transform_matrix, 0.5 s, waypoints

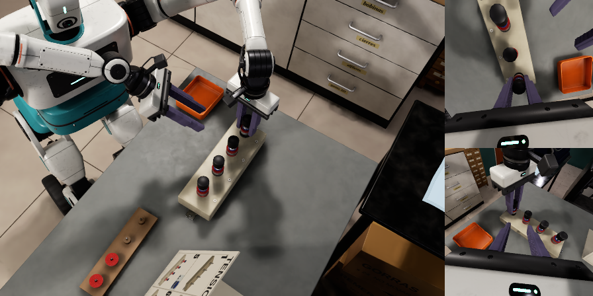R 440 150 156, 49 55 -67, 75 -66 0, 46. L 504 267 85, 0 0 -100, -98 -21 0, 29. Base. Camera 957 -275 1135, -36 36 -86, 63 77 6
right matrix: 0.443 0.749 0.492 0.440 0.504 -0.662 0.554 0.150 0.741 0.002 -0.671 0.156; gripper: 0.046
left matrix: 0.212 -0.977 0.002 0.504 -0.977 -0.212 0.003 0.267 -0.002 -0.003 -1.000 0.085; gripper: 0.029
base: 0.000 0.000 0.000

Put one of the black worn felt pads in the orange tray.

right matrix: 0.443 0.749 0.492 0.440 0.504 -0.662 0.554 0.150 0.742 0.002 -0.671 0.156
left matrix: 0.210 -0.978 0.003 0.504 -0.978 -0.210 0.003 0.267 -0.003 -0.003 -1.000 0.093; gripper: 0.000
